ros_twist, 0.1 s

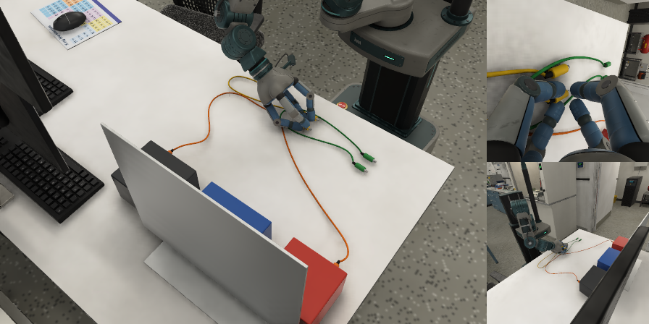R 517 55 25, -8 79 -61, 66 50 56, 16, tips 0 -18 158, 18 0 157, 0 17 157, -20 0 157. Camera 1213 536 994, -41 -42 -81, -68 73 -4

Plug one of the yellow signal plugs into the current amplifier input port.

twist: {linear: {x: 0.000, y: 0.000, z: 0.000}, angular: {x: 0.00, y: 0.00, z: 0.00}}
gripper: {position: 0.000}
thumb: {thumb_x: 0.000, thumb_y: 0.042, thumb_z: -0.019}
index: {index_x: -0.055, index_y: 0.000, index_z: -0.021}
middle: {middle_x: 0.000, middle_y: -0.057, middle_z: -0.031}
ring: {ring_x: 0.060, ring_y: 0.000, ring_z: -0.030}
